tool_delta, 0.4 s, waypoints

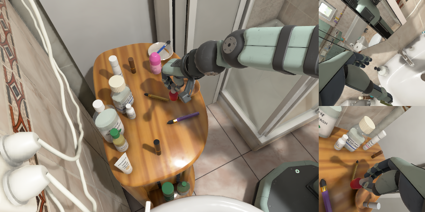R 7 534 374, 1 100 0, -74 0 67, 7, tips 12 28 104, 20 47 105, 5 49 105, -8 36 47. L 207 306 -208, 0 100 0, 82 0 57, 81, tips 13 10 103, 18 -89 104, 3 -89 105, -11 -90 102. Camera 640, -5 86 50, 100 6 0

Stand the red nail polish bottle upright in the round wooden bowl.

R448512510500500524493t501510497i499495498m500495498r500500500 L500500500500500500500
